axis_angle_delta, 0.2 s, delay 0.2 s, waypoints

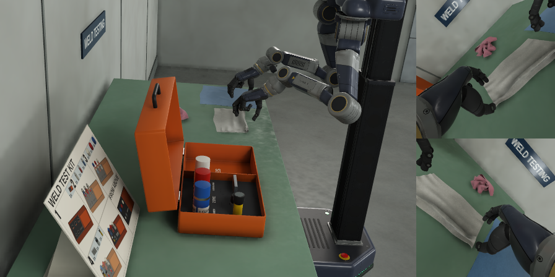R 433 -123 70, 17 3 -99, 97 19 17, 56, tips 15 11 125, 24 82 125, 6 82 125, -10 40 66, -21 39 60. L 421 115 70, 16 -3 -99, -97 19 -17, 56, tips 15 -11 124, 24 -82 125, 7 -82 125, -10 -40 66, -22 -39 59. Base. Camera 636 2134 837, -3 -92 -40, -100 0 7

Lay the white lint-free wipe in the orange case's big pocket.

right position: 2.5 0.5 0.0; rotation: -0.12 0.13 0.98 14.3; gripper: 5.7; thumb: 0.0 0.0 0.0; index: 0.0 0.0 0.0; middle: -0.1 0.1 0.0; ring: 0.0 0.0 -0.1; little: 0.0 0.1 -0.1
left position: 0.0 -0.2 0.0; rotation: 0.12 0.15 -0.98 13.8; gripper: 5.7; thumb: 0.0 0.1 0.0; ring: 0.0 0.0 0.0; little: 0.0 0.0 0.0
base: 0.0 -0.1 0.0
